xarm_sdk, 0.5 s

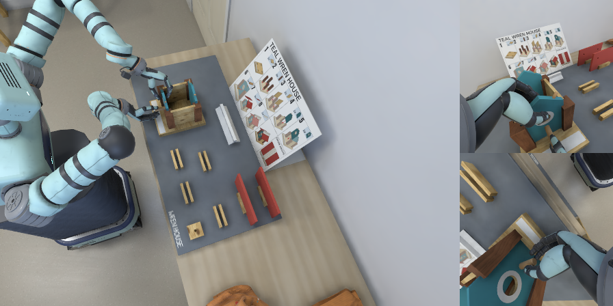R 504 66 84, 100 4 -6, -6 -1 -100, 20, tips 13 23 104, 20 55 105, 6 56 105. L 543 71 162, 1 -54 -84, -100 -1 0, 18, tips 13 -24 104, 18 -54 105, 3 -55 105. Base. Camera 514 -531 1044, 20 33 -92, 94 -33 9
right.set_servo_cartesian([503.7, 66.1, 84.1, -93.7, -0.6, -87.9])
right.set_gripper_position(208)
right.move_thumb(12.5, 23.1, 104.2)
right.move_index(20.4, 55.1, 104.9)
right.move_middle(5.6, 55.7, 104.9)
left.set_servo_cartesian([543.3, 70.8, 161.8, -179.8, -32.4, -89.7])
left.set_gripper_position(188)
left.move_thumb(13.2, -23.9, 104.3)
left.move_index(18.1, -54.0, 105.1)
left.move_middle(3.4, -54.7, 105.5)
base.move(0.0, 0.0, 0.0)

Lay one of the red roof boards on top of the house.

right.set_servo_cartesian([440.9, 58.3, 98.1, -93.7, -0.6, -87.9])
right.set_gripper_position(311)
right.move_thumb(12.4, 17.8, 104.2)
right.move_index(20.5, 60.2, 104.9)
right.move_middle(5.6, 61.0, 104.9)
left.set_servo_cartesian([542.8, 76.1, 170.2, -179.9, -32.4, -89.7])
left.set_gripper_position(229)
left.move_thumb(12.2, -21.9, 104.3)
left.move_index(18.1, -56.0, 105.1)
left.move_middle(3.4, -56.7, 105.4)
base.move(0.0, 0.1, 0.0)
